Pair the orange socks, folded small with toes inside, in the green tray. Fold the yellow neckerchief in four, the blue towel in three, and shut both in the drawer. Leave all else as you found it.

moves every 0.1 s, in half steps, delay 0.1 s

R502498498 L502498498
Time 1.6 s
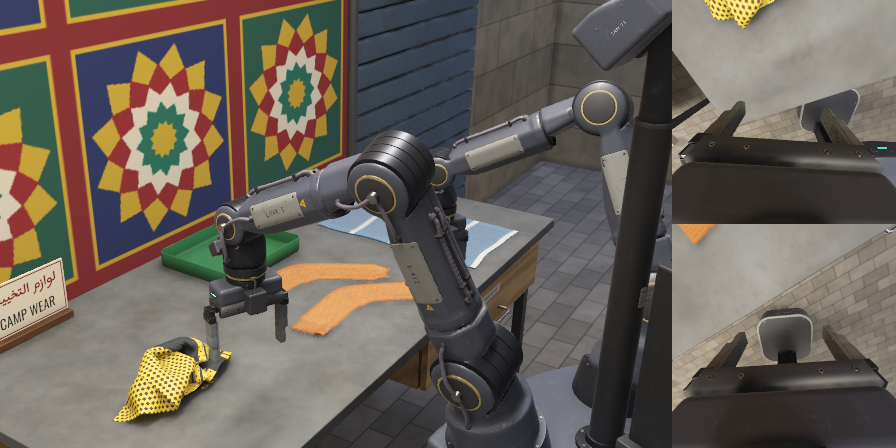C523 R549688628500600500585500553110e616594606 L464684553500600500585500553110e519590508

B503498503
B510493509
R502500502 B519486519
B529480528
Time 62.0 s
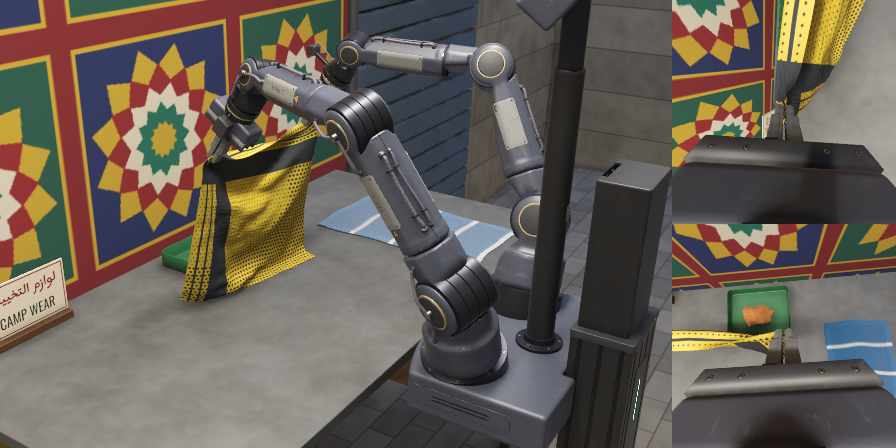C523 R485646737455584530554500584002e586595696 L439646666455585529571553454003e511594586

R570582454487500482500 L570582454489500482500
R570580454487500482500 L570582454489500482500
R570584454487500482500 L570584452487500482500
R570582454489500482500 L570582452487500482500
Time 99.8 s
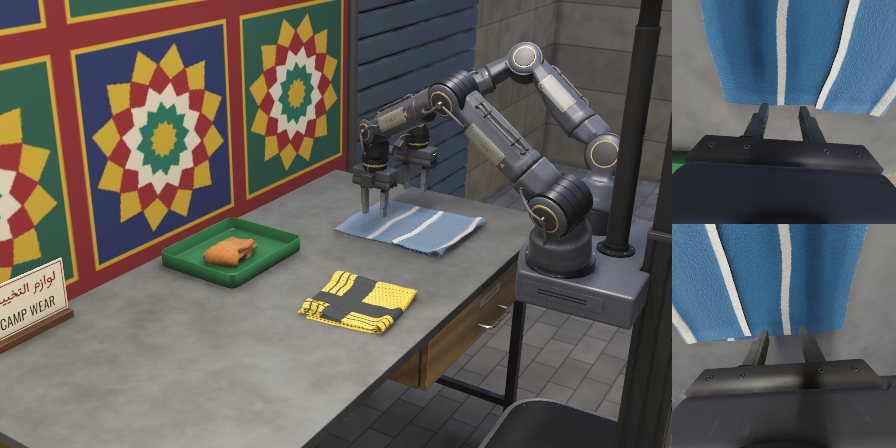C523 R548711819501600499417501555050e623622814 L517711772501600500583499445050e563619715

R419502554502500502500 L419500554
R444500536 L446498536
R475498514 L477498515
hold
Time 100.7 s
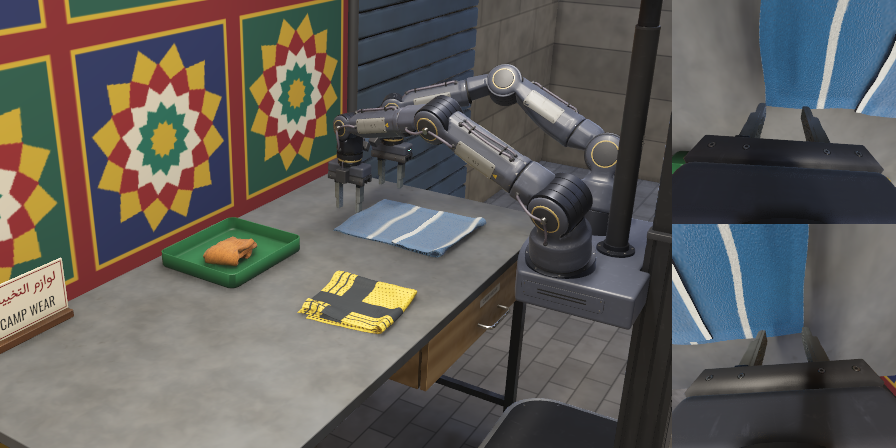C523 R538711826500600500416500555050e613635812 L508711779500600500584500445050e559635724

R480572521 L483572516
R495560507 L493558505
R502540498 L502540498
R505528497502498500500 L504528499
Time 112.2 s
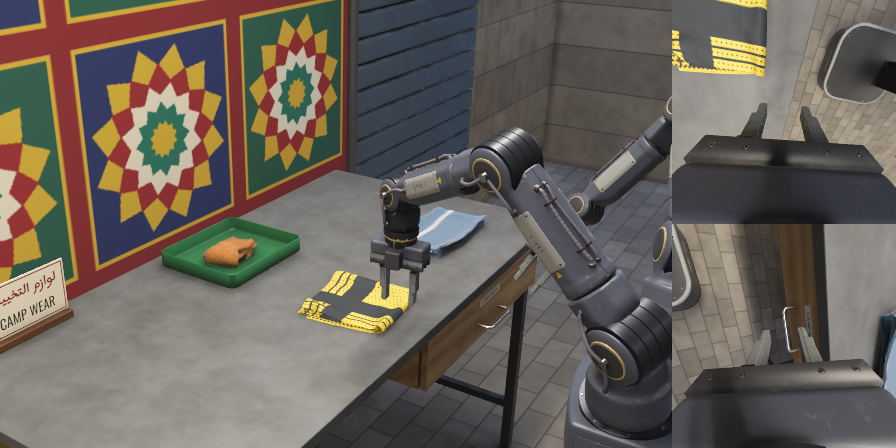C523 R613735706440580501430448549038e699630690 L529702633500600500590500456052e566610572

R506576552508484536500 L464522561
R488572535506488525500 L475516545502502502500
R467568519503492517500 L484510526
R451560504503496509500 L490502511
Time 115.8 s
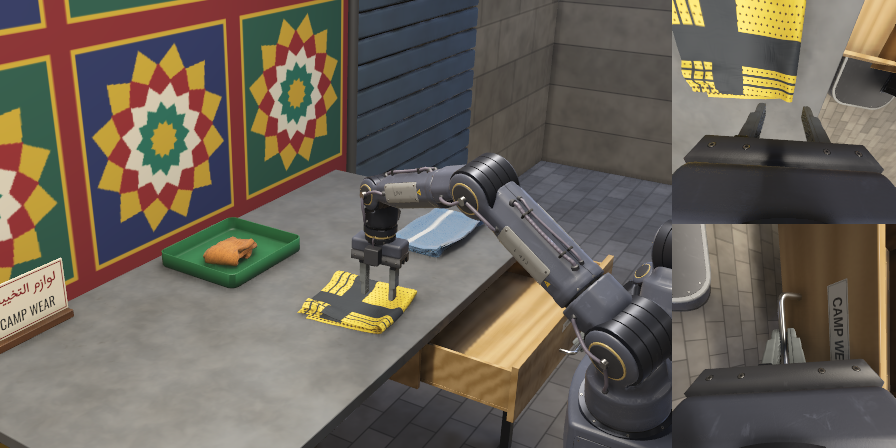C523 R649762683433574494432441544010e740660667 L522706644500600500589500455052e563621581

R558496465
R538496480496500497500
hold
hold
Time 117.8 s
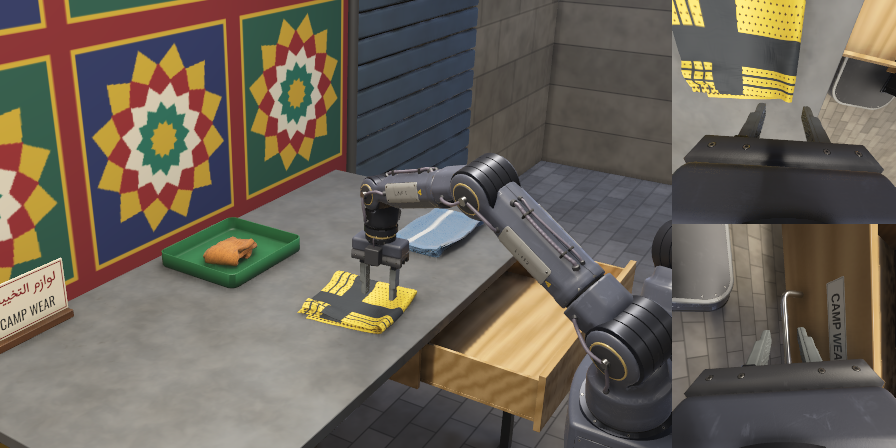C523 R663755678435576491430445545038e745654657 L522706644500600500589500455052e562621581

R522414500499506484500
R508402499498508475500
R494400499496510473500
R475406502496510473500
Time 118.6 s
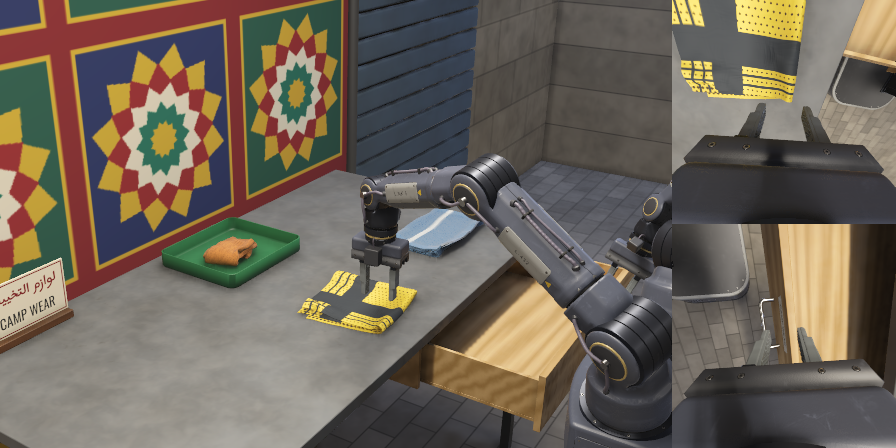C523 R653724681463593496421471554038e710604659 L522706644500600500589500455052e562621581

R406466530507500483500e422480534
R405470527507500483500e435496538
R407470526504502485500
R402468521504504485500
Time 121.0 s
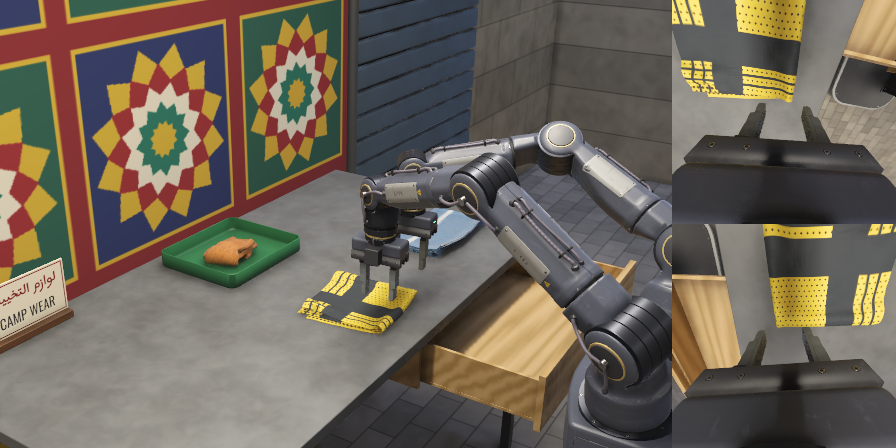C523 R541706681500600499410500544052e619634677 L522706644500600500589500455052e563621581

hold
hold
R504496501
hold
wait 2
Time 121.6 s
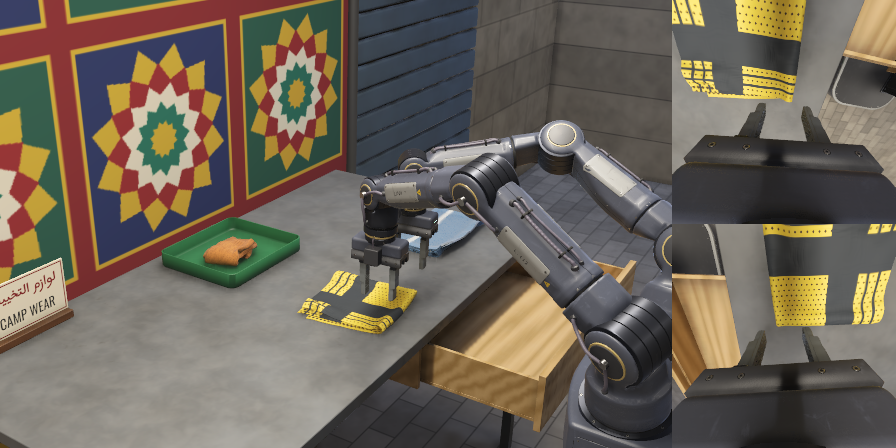C523 R541706681500600499410500544052e619634677 L522706644500600500589500455052e563621581

R500538498 L502536498
R500576498 L502574498
R500592498e486550512 L502590500500498498500
R500578498502502500500e488546510 L502578500
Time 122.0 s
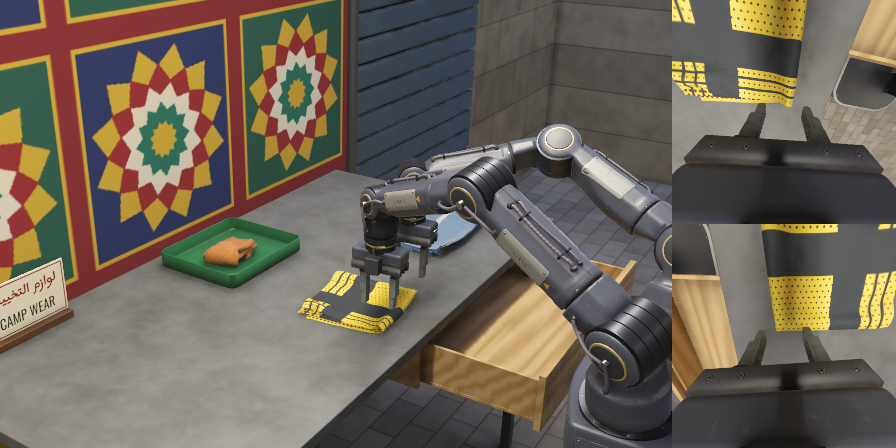C523 R541716681500600499410500544052e617640679 L522716644500600500589500455052e561626584

R503560496 L502560498
R501536496 L502536498
R502516498 L502516498
hold
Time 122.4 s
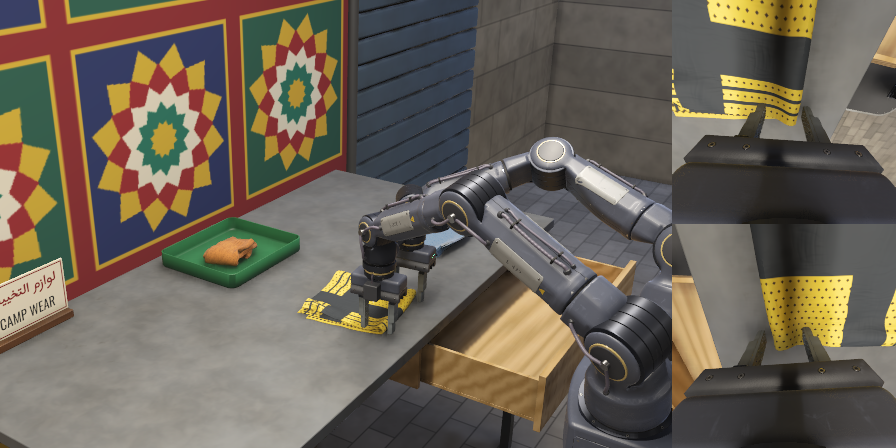C523 R541726681500600500411499545052e616644679 L522726644500600501590500455052e559630585

L502508498
hold
R502506498498500498490 L502508498498500498491
R498506500 L500506500
R496504501498500498476 L496504501498500498477
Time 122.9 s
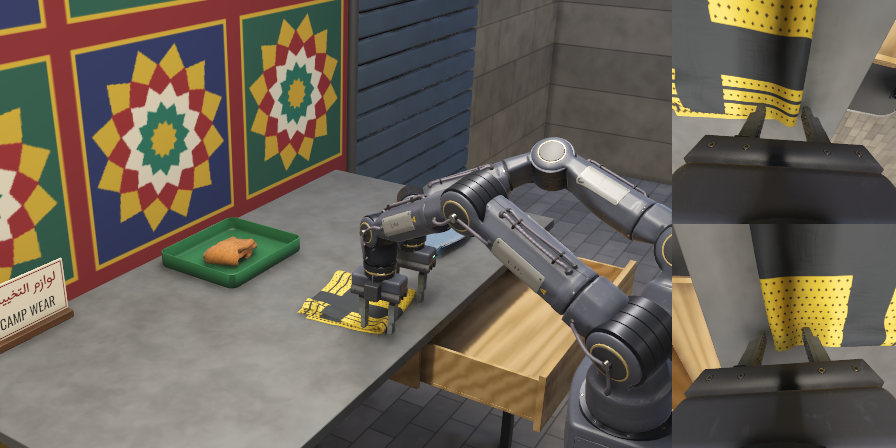C523 R540726681499600500411499545045e616644679 L522726645499600501590501456040e559630585

R491504503 L493504503
R493504503498500498490 L493504503498500498490
R491504505500500498490 L491504503500500498490
R489504504500500498490 L489504504500500498490
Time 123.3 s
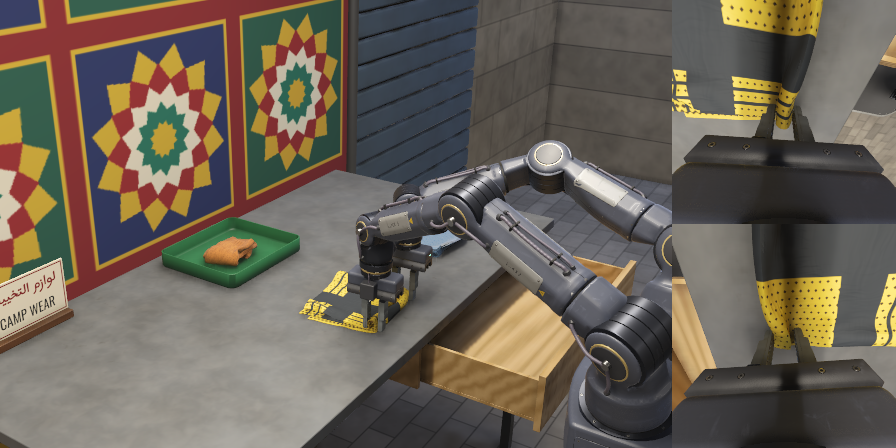C523 R538726682500600500411500545028e614646678 L520726646500600501590500456016e558633586

R489504504500500498490 L487506504500500500490
R489506504 L487506504500500500492
R493506503 L494506501498500500493
R498504502 L496506497498500500493
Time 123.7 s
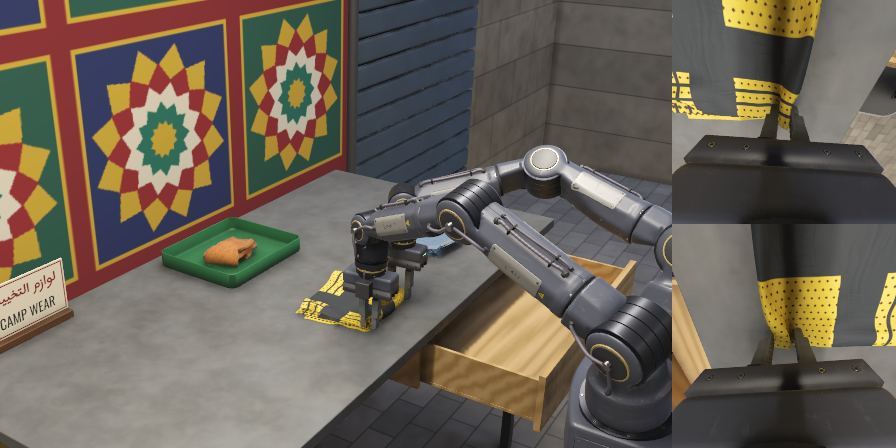C523 R536726683500600500411500546028e612648677 L518726647500600500590500456014e558635587

L498504498500502500493
R500504500
R500502500500498500490 L500504498500500500500
R502502498500498500490 L500502498
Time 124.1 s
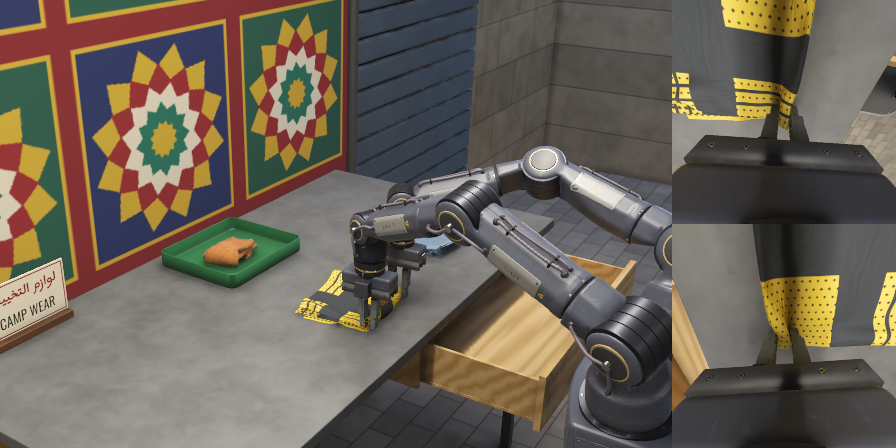C523 R536726684500600500411500545015e612648676 L518726647500600500589500455013e558635587

R502502498500500500492
R502502498500500498495
hold
R502502498500500500500
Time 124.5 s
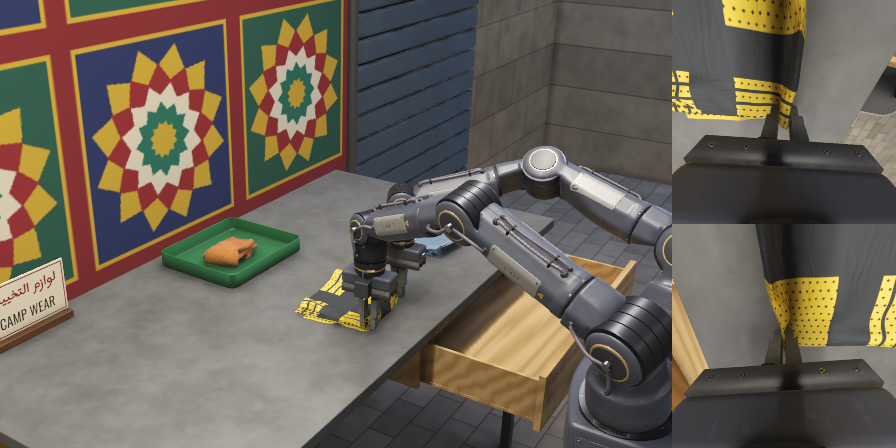C523 R536726683500600500411500545004e611648676 L518726647500600500589500455013e558635587

hold
hold
R502498498500500498490 L500498498
R502490498 L500488498
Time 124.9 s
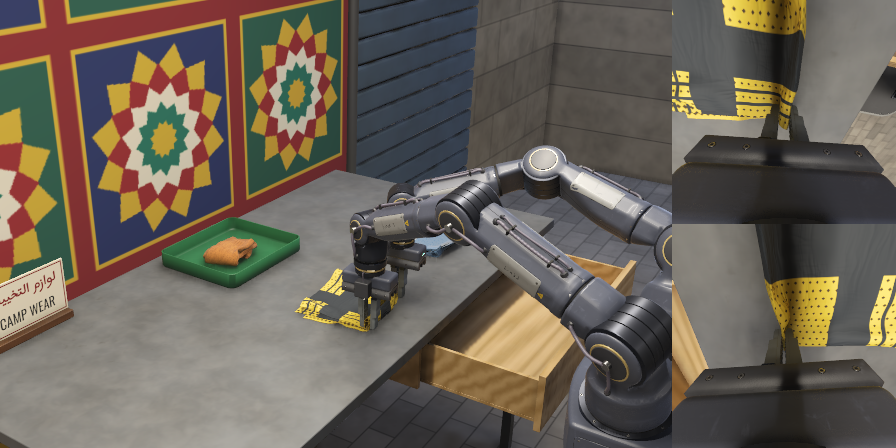C523 R536726683500600500411500545004e612648676 L518726647500600500589500455013e558635587

R505464495500504500500 L498464498500504500500
R509436491500508502500 L500438498500508500500
R516416490500512500500 L502418498500512500500
R520408491500512500500 L504408501500512500500
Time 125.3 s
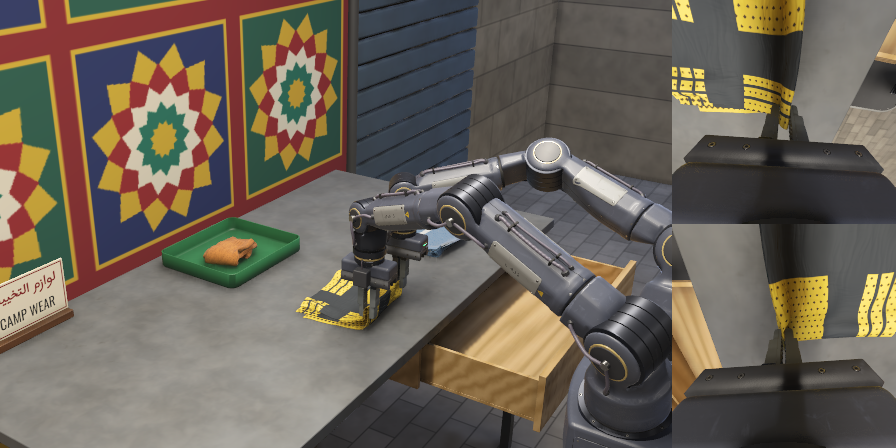C523 R538713682500600500414500551003e614640676 L517713647500600500587500450013e559630585

R525402496500510500500 L514404504500510500500
R534400501e534452503 L525402506500508500500
R544402505498504498500 L537402508
R551402510 L547402510
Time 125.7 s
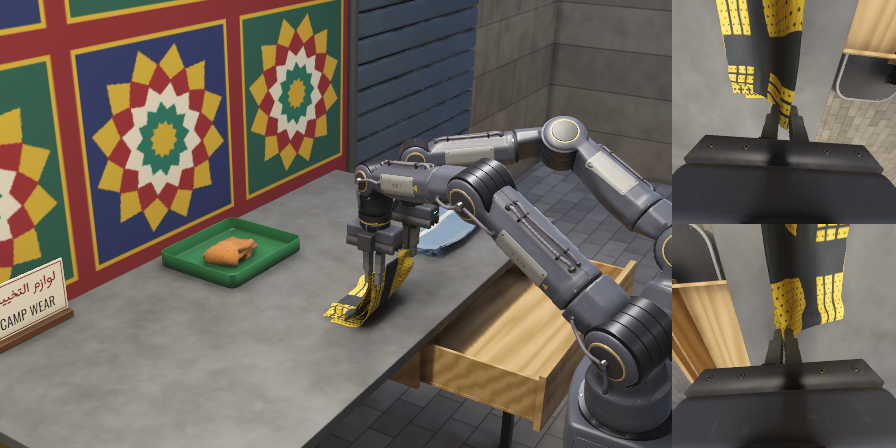C523 R545692683500600500416500554003e622629677 L523692649500600500584500446013e564622583

R557410513 L557410511
R564424516500500500500 L567424515
R578450521 L580450521
R590474522 L589474524
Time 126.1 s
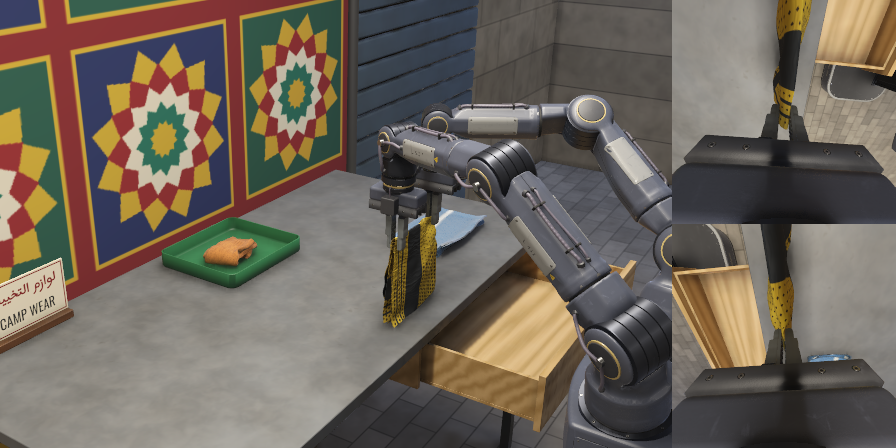C523 R558679686500600500416500554003e636618678 L536679652500600500584500446013e571613582

R599492528 L599492528
R605502529e593470513 L605502529
R609506529e596472507 L609508529
R603506529 L601506526
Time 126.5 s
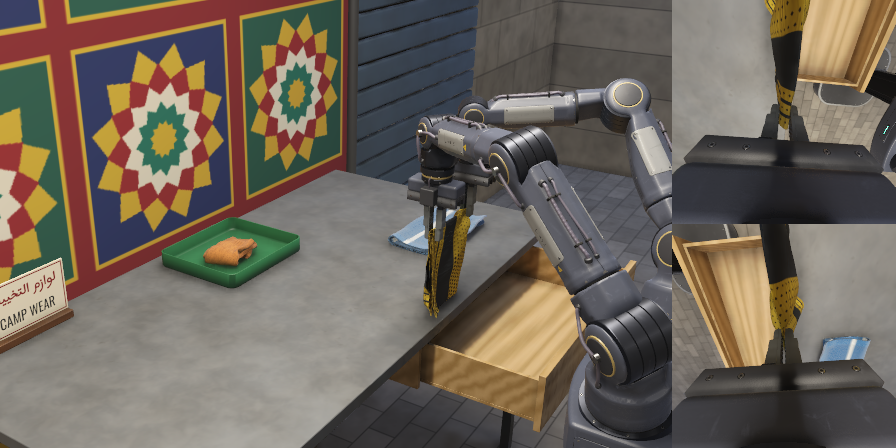C523 R579679693500600500416500554003e656610680 L557679659500600500584500446013e580608584

R564502516 L562504516
R524500504 L522500503
hold
hold
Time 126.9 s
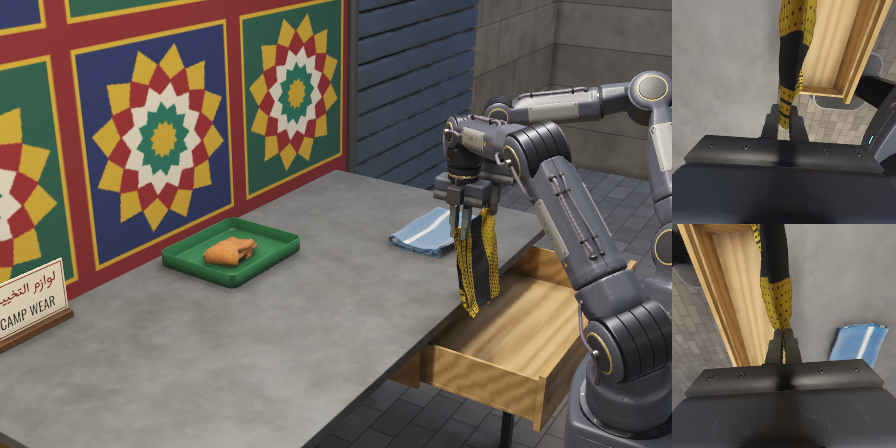C523 R587680695500600500416500554003e663608679 L565680661500600500584500446013e583608586

hold
hold
R528534492 L530534491
R553568486 L553572486
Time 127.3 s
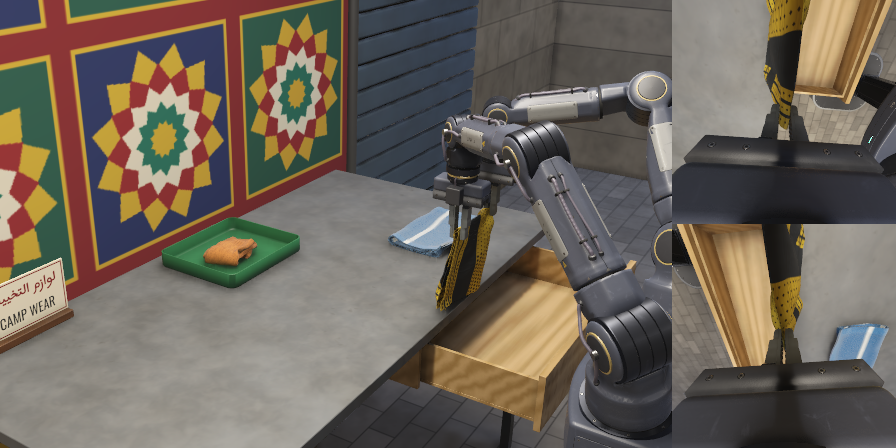C523 R589682695500600500416500554003e664607679 L567682661500600500584500446013e584607585

R552584490 L553588488
R531588497 L531590495
R499592508 L499592508
R479594515 L477594517
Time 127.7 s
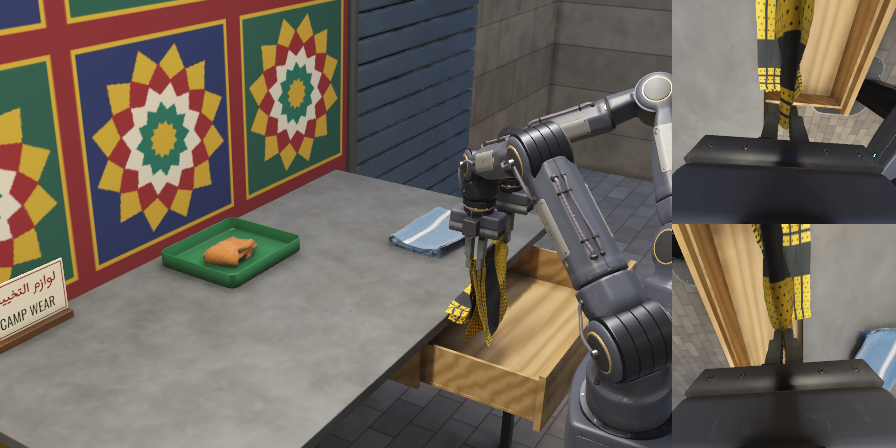C523 R595704695500600499416501554003e666611682 L573704661500600500584500446013e584611589

R484592510502500500500e467554539 L482594509
R503588496 L505590495
R534580477 L534580475
R557578460 L557578462
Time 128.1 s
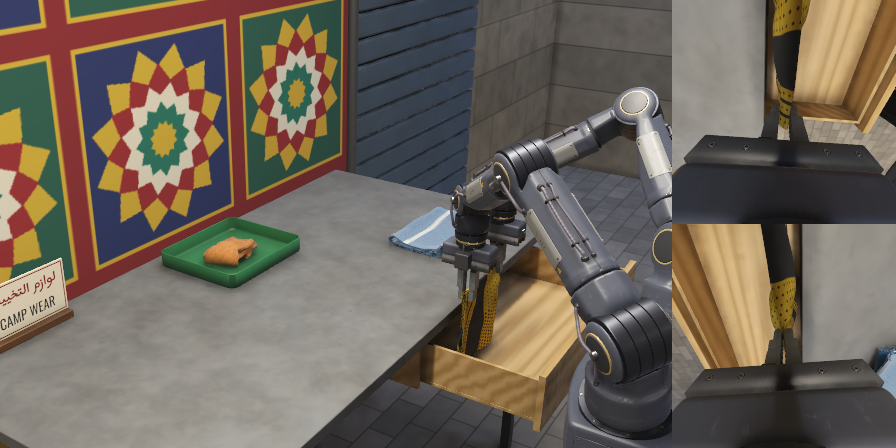C523 R596721695500600500416500554003e662619688 L574721660500600500584500446013e583618595

R566576456500500498500 L566576456500502498500
R568578454497500495500 L568578454497502495500
R566580456492500487500 L566580456492500487500
R566582456485502479500 L564584455487500478500
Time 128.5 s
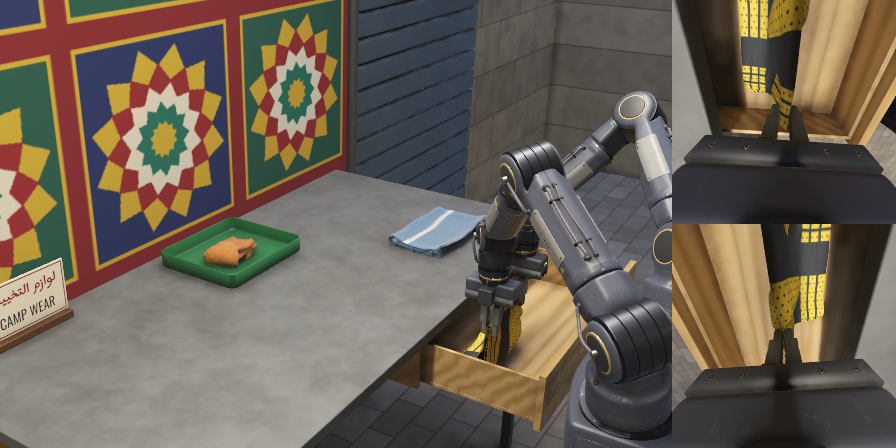C523 R610738686504600498416505554003e662623691 L588738651504600497584495446013e585622599

R564586455480502471500e472574536 L564588455482500471500
R559584459479500466500e468584535 L561582459479500466500
R550574467481500469500e467584529 L550572467481500469500
R534556475486500475510 L534556477486500475508
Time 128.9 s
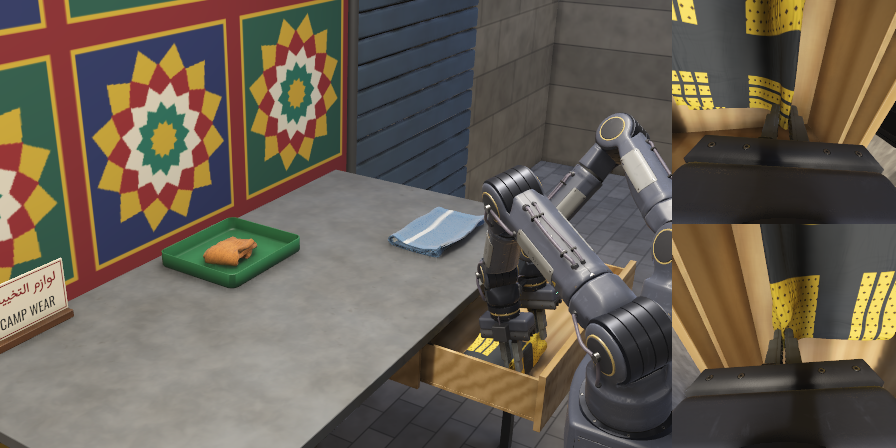C523 R622756678526595483420530552003e656639697 L600755643526595483580469448013e578638604

R523528485492500487508 L521530485492500487500
R512508490497500495519 L512510490497500495510
R509496493 L509496491
R507494493500500500517 L507492493500500500505
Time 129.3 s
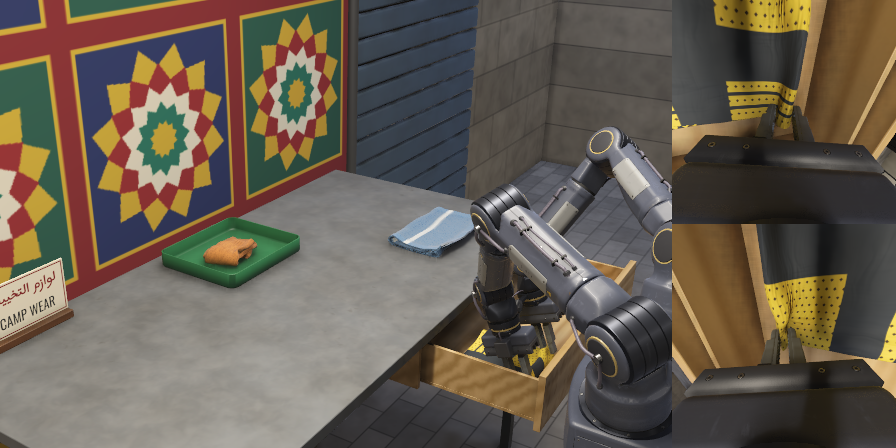C523 R626759675531593480422537551011e654643699 L604759641532593480578462450028e576643605

R500478498504500503500 L500476498503500505500
R493456503507500507500 L491458503505500507500e516454490
R482428509508500513500 L482430509508500513500e523432483
R473410514509500518500 L475410514512500516500e524420474
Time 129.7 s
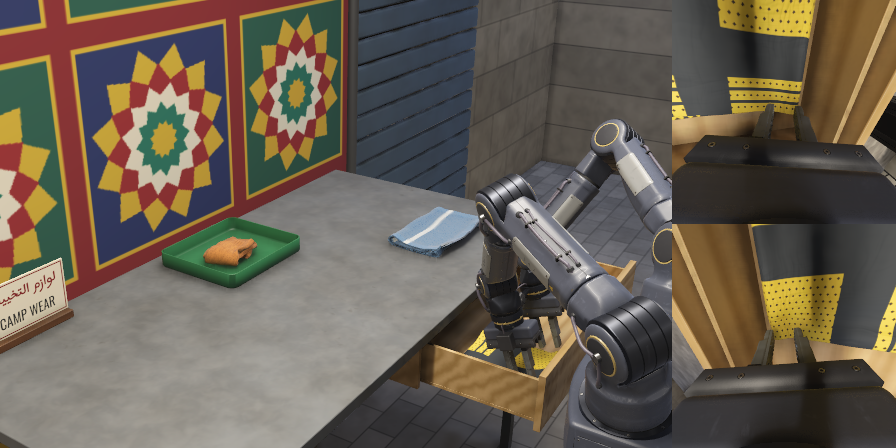C523 R624751677526595483420531552028e658635696 L602751642527595483580468449028e579634603

R465406517511504518500 L463404514511496518500e522418465
R459408518514510516500 L454408511509490518500e516428460
R446412520512518514500 L438412508507482517500
R438416519512524512500 L428418505507476517500
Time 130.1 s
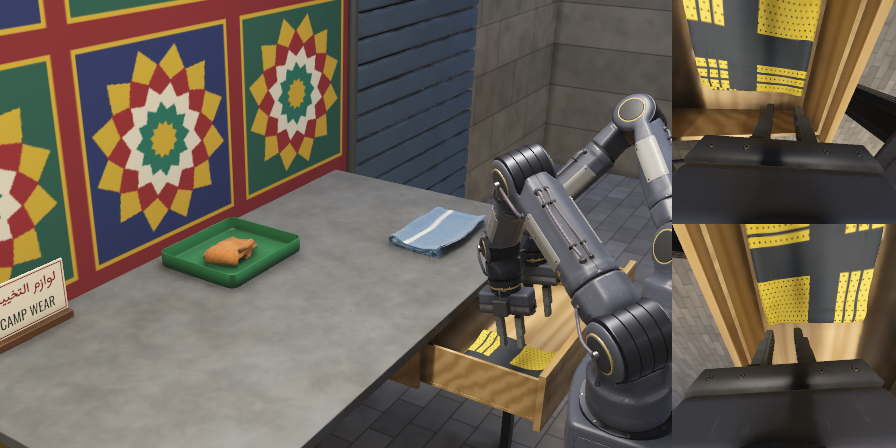C523 R614730681513599491423515561028e664620689 L591730645514599492588484455028e582618595

R430420519512530512500 L420420504507470517500
R428424519512532512500 L417424499506468515500
R429432515511534510500 L415432497504466513500
R423440510509538509505 L412442492504462513504
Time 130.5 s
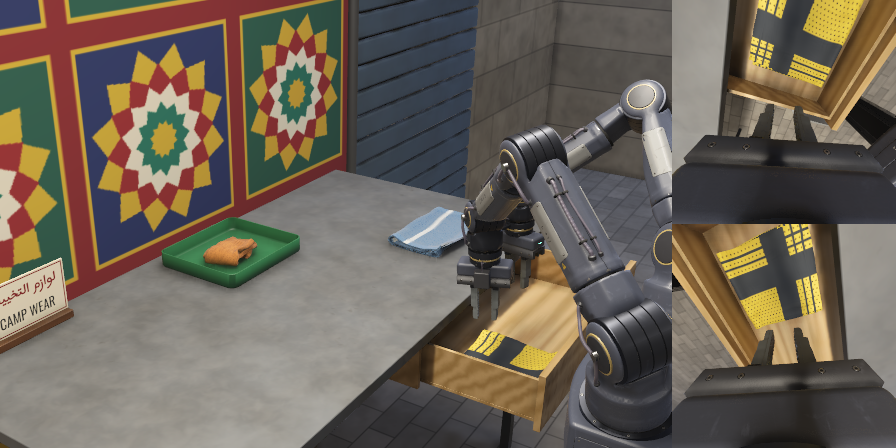C523 R600716685504600497436505577028e662612683 L575716645505600498596494474028e583608586

R420452505507542507500 L411454488503458509500
R419462501505544505508 L406460483501456506508
R414472494502548502500e439516500 L400470478501452504500
R412478490502552500504e433522499 L401478474500448502512
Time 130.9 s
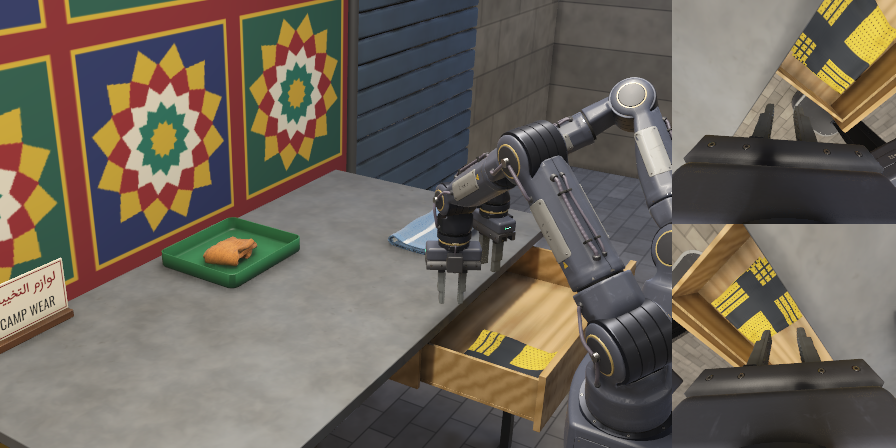C523 R581707685500600500469500595040e652612681 L552707642500600500599500511040e580606581

R410482490502554500500 L399482474500446500500
R412484490500554500504 L403484472500446500504
R411482488500554500500 L401484472500446502500
R413484488500554500504 L403484472500448502504
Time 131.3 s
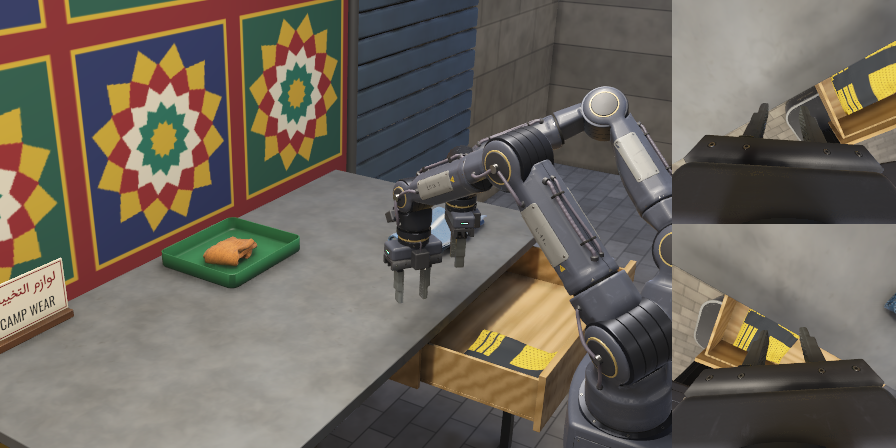C523 R564704684501600500503500600044e637617679 L534704637500600500590500544044e574609579

R411484488502554500500 L399484472500446500500
R410484490502554502504 L399484472500446500504
R410482490502554502500 L401484474500446500500
R416484491500552500500 L407484475500450502500
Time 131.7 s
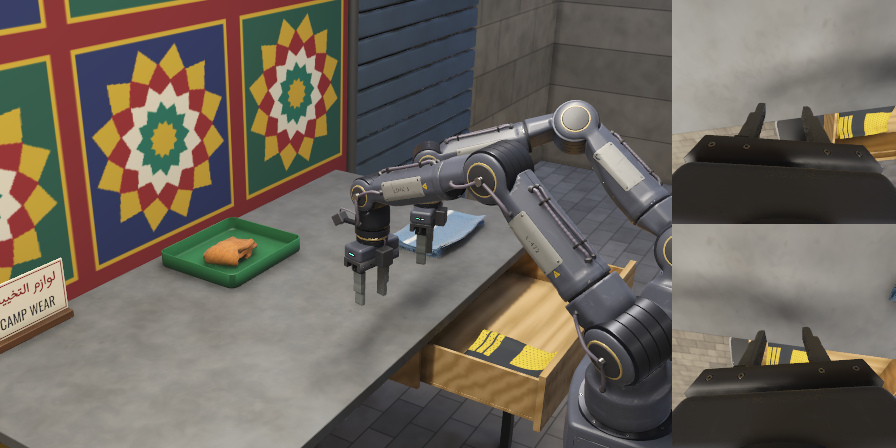C523 R545701682500600500542500591052e620624672 L512701631501600500565500576052e565616580

R451490492500530500500 L444492483500470502500
R483496495 L481496493
R502496500502502502500
hold
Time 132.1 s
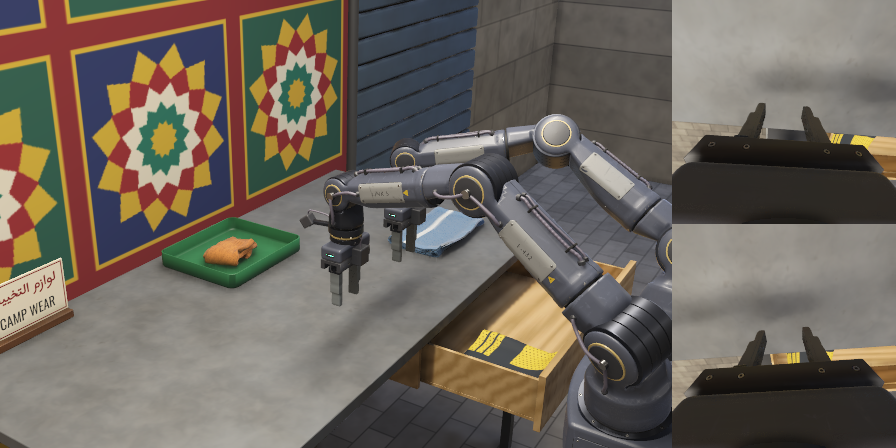C523 R538700681501600500554500584052e614628668 L505700629500600500554500584052e562619580

L502500500502500500500
hold
L502498498500500500500
hold
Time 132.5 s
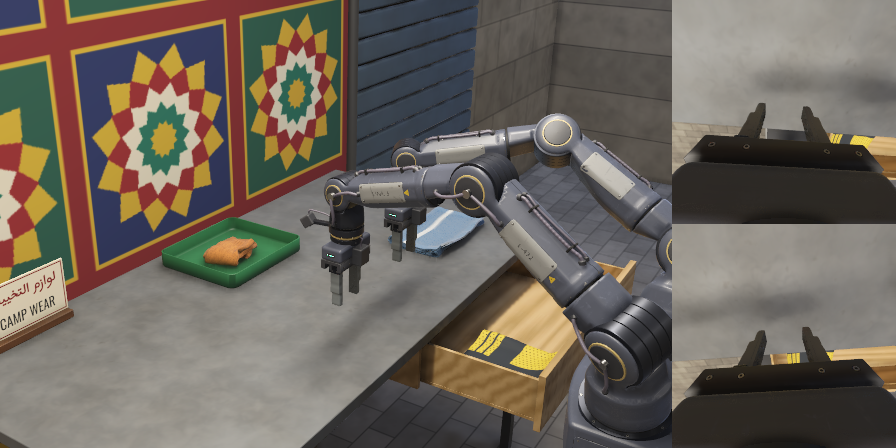C523 R538700681500600500554500584052e614628668 L505700629500600500554500584052e562619580

hold
hold
hold
L504498501
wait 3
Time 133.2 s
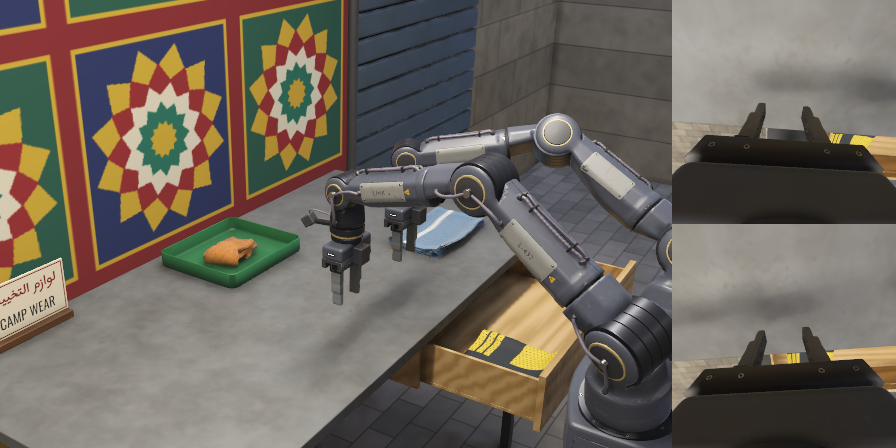C523 R538700681500600500554500584052e614628668 L505700630500600500554500584052e563619580

hold
B500496499
B501488499
B503479500
B504471501
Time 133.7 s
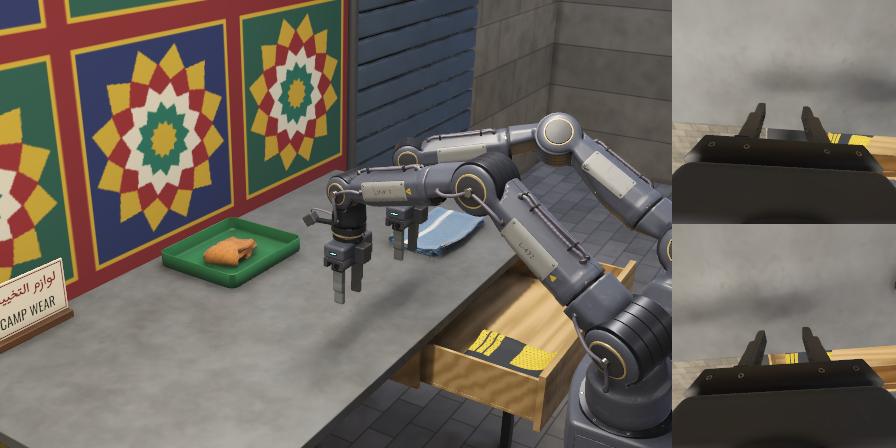C523 R540699685500600500555499584052e617628672 L507700634500600501555500584052e565619584

B505463500
B506456500
B507449500
B508444500
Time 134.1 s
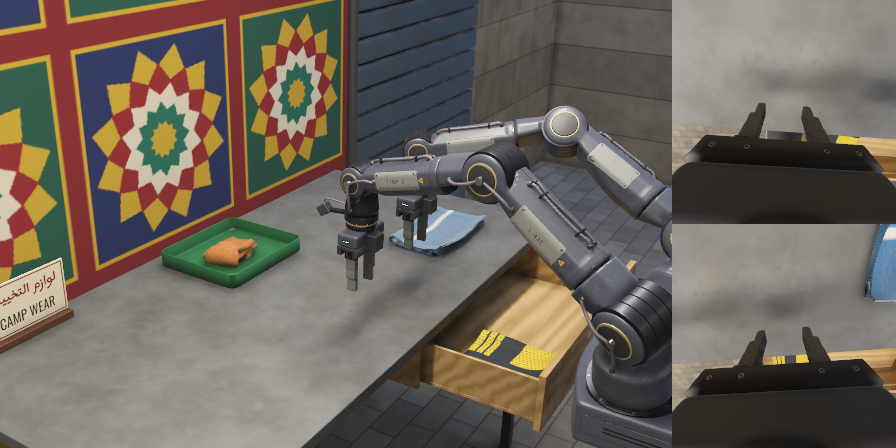C523 R548700701500600500555500584052e624628689 L515700650500600500554500584052e572619600

B509438500
B509433500
B509431499
B510429499
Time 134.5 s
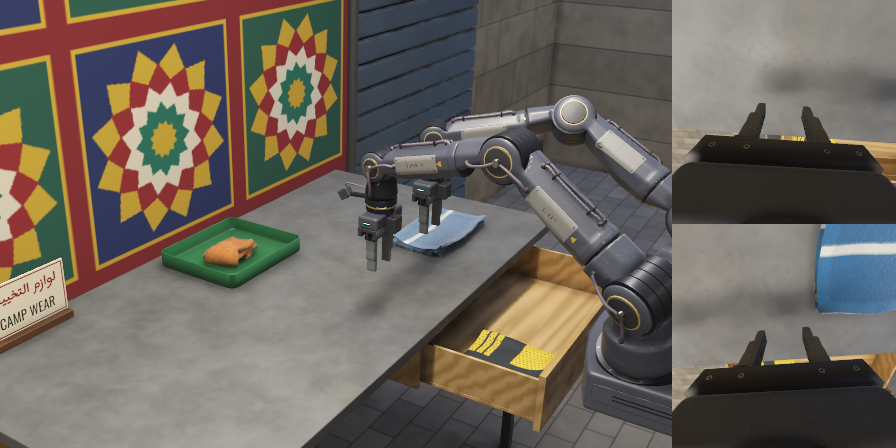C523 R561700730500600500555500584052e636628714 L529700679500600500555500584052e584619626

B510429500
L500500498 B510427500
B510430500
B510433500
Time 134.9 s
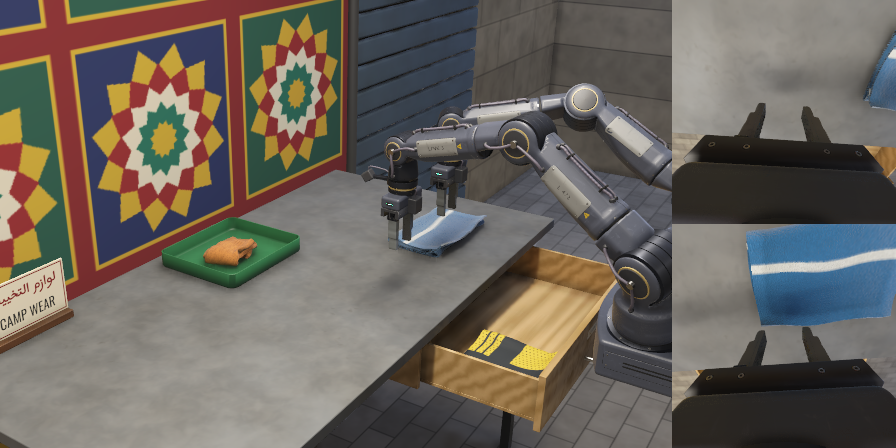C523 R575700758500600500555500584052e649628742 L542700707500600500555500584052e597619654

B509436500
B508439499
B507445499
B507451500
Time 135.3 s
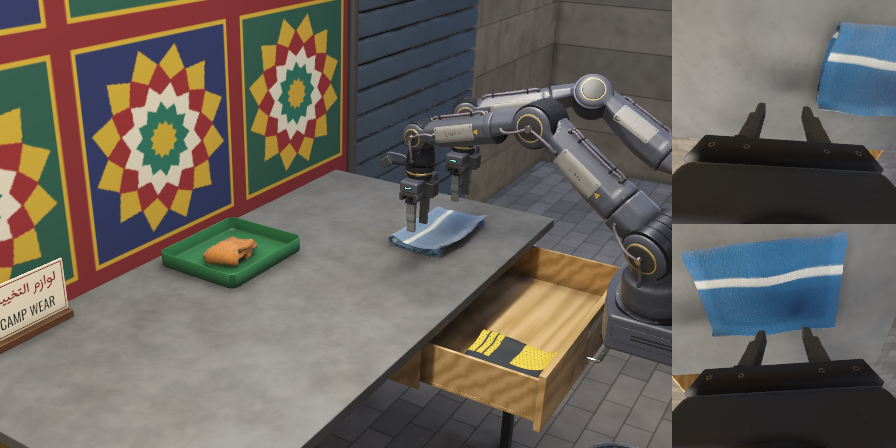C523 R584700779500600500555500584052e661628766 L552700728500600500555500584052e608619677

B506457501
B505466500
B504473500
B503481500
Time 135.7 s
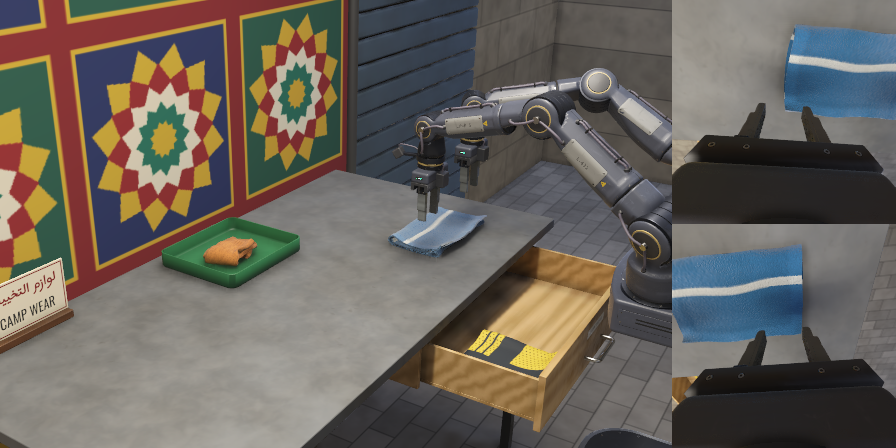C523 R591700793500600500555500584052e667627780 L558700742500600500555500584052e615619691

B501490500
hold
hold
hold
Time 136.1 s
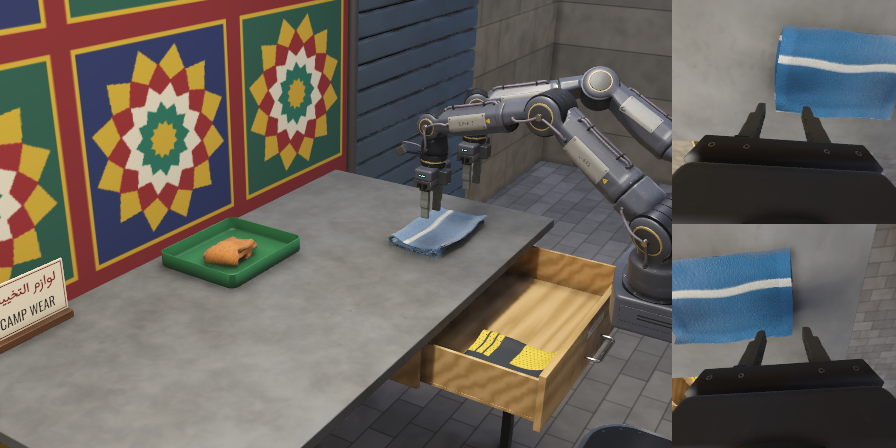C523 R592700794500600500555500584052e668627782 L559700744500600500555500584052e616619694

hold
hold
hold
hold
R490534513493500505500 L487532508507500497500
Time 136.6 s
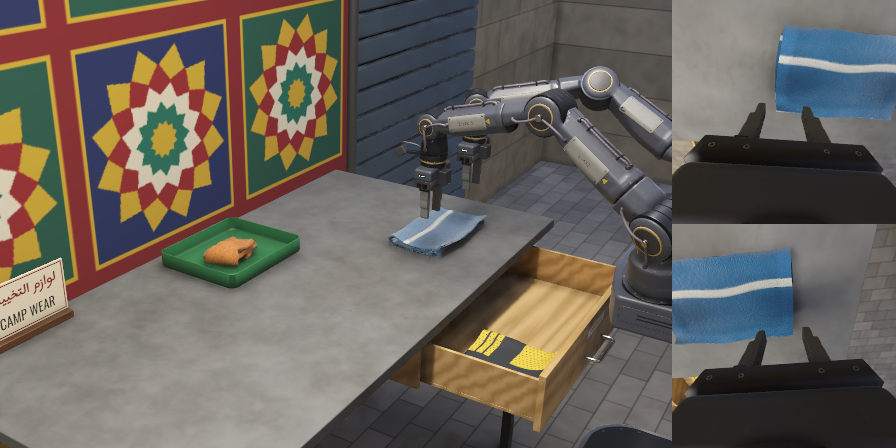C523 R592700795500600500555500584052e668628782 L559700744500600500555500584052e616619694

R477568527489500508497 L471568518511500492497
R475586532486500510500 L464586521514500490500
R478582525489500508500 L471582518513500492500
R490572515493500507500 L484572510
